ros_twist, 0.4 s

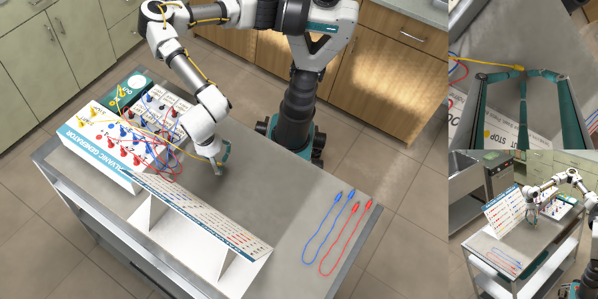R 535 -242 51, -21 16 -97, 17 98 13, 22, tips 0 -17 200, 15 9 200, -16 9 199. Base. Camera 1186 -84 1157, -54 -12 -84, -23 97 1

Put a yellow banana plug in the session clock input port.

twist: {linear: {x: 0.001, y: -0.001, z: -0.005}, angular: {x: -0.01, y: -0.01, z: -0.01}}
gripper: {position: 0.022}
thumb: {thumb_x: 0.000, thumb_y: 0.000, thumb_z: 0.000}
index: {index_x: 0.000, index_y: 0.000, index_z: 0.000}
middle: {middle_x: 0.000, middle_y: 0.000, middle_z: 0.000}
cmd_vel: {linear: {x: 0.000, y: 0.000}, angular: {z: 0.000}}
